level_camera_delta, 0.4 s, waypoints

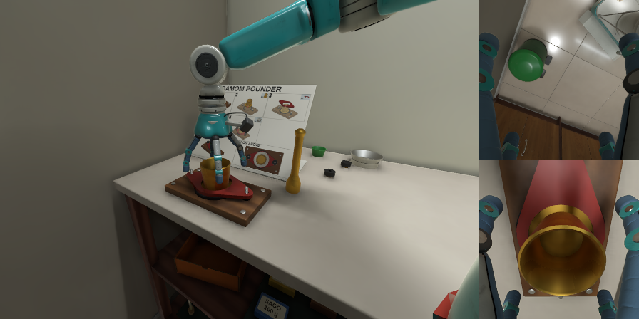R -58 181 399, 0 100 -1, -97 0 -22, 126, tips 0 -70 123, 70 0 124, 0 70 123, -70 0 123. L -422 -55 -86, 0 100 0, 77 0 64, 126, tips 0 73 123, 73 0 123, 0 -73 123, -73 0 123. Base. Head -40 23. Camera 265, 0 39 92, 100 0 0

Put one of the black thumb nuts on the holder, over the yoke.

R500469500500500500501t500500500i500500500m500500500r500500500 L500500500500500500500
